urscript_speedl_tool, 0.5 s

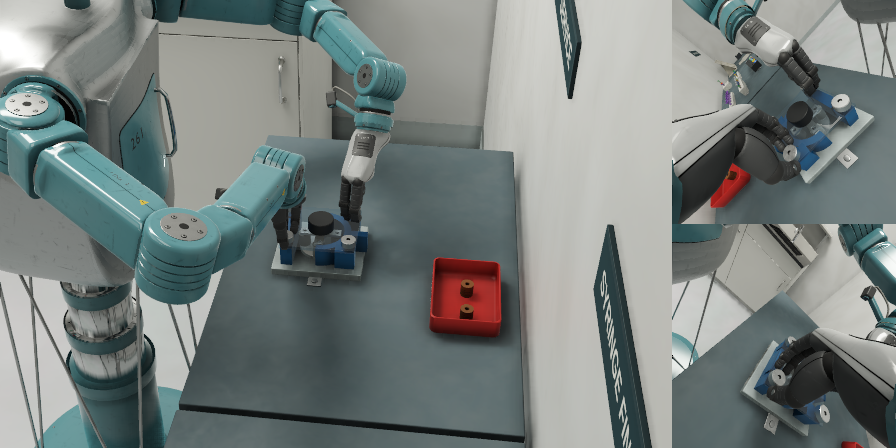R -80 989 1271, 1 100 -1, 17 0 99, 27, tips 15 26 124, 24 68 125, 7 68 125. L 36 990 1347, 0 100 1, 23 -1 97, 26, tips 15 -27 124, 24 -68 125, 6 -68 125. Base. Camera 1062, 0 61 80, 100 0 0

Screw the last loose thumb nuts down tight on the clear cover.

speedl(in_tool([-0.001, 0.001, 0.000, 0.00, 0.00, -1.61]), a=5) # right
rq_move(181) # right
set_thumb([0.000, 0.000, 0.000]) # right
set_index([0.000, 0.000, 0.000]) # right
set_middle([0.000, 0.000, 0.000]) # right
speedl(in_tool([0.003, -0.002, 0.001, 0.00, 0.00, -1.61]), a=5) # left
rq_move(180) # left
set_thumb([0.000, 0.002, 0.002]) # left
set_index([0.000, 0.000, 0.000]) # left
set_middle([0.000, 0.000, 0.000]) # left
set_base([0.000, 0.000, 0.000])
